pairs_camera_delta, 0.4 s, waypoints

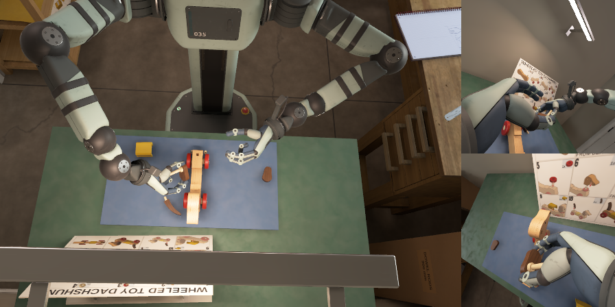R -134 59 914, 71 -34 62, 1 88 48, 45, tips 13 6 105, 20 63 106, 5 64 105, -8 36 47. L -1 -25 854, -100 -3 -5, 1 -95 32, 42, tips 13 -12 105, 20 -66 105, 5 -67 105, -8 -34 55. Base. Camera 1065, 6 -32 -95

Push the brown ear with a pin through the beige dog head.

R: position x=+36 y=-31 z=-21 rotation rx=+16.8 ry=+11.0 rz=+16.7 grip=-15 thumb thumb_x=+1 thumb_y=+13 thumb_z=+0 index index_x=-1 index_y=-8 index_z=-1 middle middle_x=+0 middle_y=-5 middle_z=-1 ring ring_x=+0 ring_y=+0 ring_z=+0 | L: position x=+1 y=+0 z=+0 rotation rx=-0.1 ry=+0.1 rz=-0.1 grip=-1 thumb thumb_x=+0 thumb_y=+0 thumb_z=+0 index index_x=+0 index_y=-1 index_z=+0 middle middle_x=+0 middle_y=+0 middle_z=+0 ring ring_x=+0 ring_y=+0 ring_z=-1 | base forward=+0 left=+0 turn_left=+0.0
